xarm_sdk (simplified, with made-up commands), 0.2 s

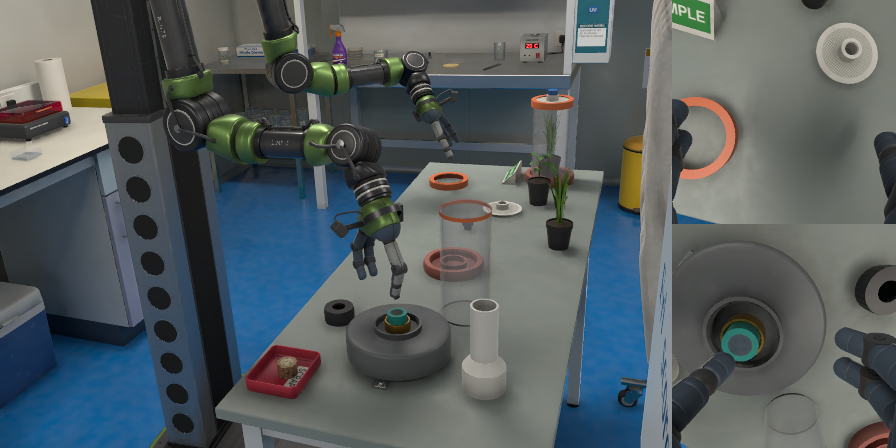R 495 -357 132, -2 2 -100, -72 70 3, 70, tips 0 -44 145, 12 44 146, -12 43 146. L 508 395 145, 47 3 -88, 10 -99 2, 126, tips 0 75 145, 12 -74 147, -12 -74 147. Camera 777 -1414 695, -29 88 -38, 95 29 -7
right.set_servo_cartesian([495.3, -356.9, 132.2, 178.4, -0.2, -134.1])
right.set_gripper_position(474)
right.move_thumb(0.0, -44.1, 145.2)
right.move_index(11.5, 43.6, 146.4)
right.move_middle(-11.5, 43.0, 146.1)
left.set_servo_cartesian([508.3, 395.4, 144.9, 178.5, -28.3, 6.4])
left.set_gripper_position(850)
left.move_thumb(0.0, 75.2, 145.4)
left.move_index(11.5, -74.1, 146.5)
left.move_middle(-11.5, -74.1, 146.5)

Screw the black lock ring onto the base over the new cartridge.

right.set_servo_cartesian([443.9, -315.2, 124.8, 179.1, -0.4, -139.6])
right.set_gripper_position(482)
right.move_thumb(0.0, -44.2, 145.2)
right.move_index(11.5, 44.8, 146.3)
right.move_middle(-11.5, 43.9, 146.0)
left.set_servo_cartesian([507.9, 395.6, 144.8, 178.4, -28.4, 6.4])
